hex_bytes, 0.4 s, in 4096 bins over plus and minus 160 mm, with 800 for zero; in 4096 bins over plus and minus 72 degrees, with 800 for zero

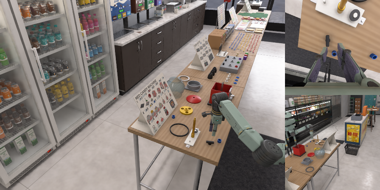R 417 905 998, 0 100 0, 17 0 99, 30. Base. Camera 998, -2 53 85, 100 3 0

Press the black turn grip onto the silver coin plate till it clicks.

8707298A17F97F97FCC08800800800
